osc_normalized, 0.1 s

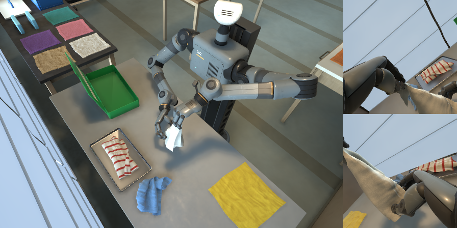R 500 126 125, 7 92 -38, 100 -7 0, 45, tips 16 16 123, 26 78 125, 6 77 125, -15 77 121. L 517 193 315, 37 -3 -93, -93 7 -37, 0, tips 16 -37 124, 24 -49 124, 6 -47 124, -13 -48 121. Base. Camera 904 588 1106, -40 -45 -80, -77 64 3

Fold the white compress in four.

[0.000, 0.000, 0.000, 0.000, 0.000, 0.000, 0.22, 0.000, 0.009, 0.000, -0.004, -0.014, 0.000, 0.000, -0.010, 0.000, 0.001, -0.010, 0.000, 0.000, 0.000, 0.000, 0.000, 0.000, 0.000, 0.99, 0.000, 0.000, 0.000, 0.000, 0.000, 0.000, 0.000, 0.000, 0.000, 0.000, 0.000, 0.000, 0.000, 0.000, 0.000]
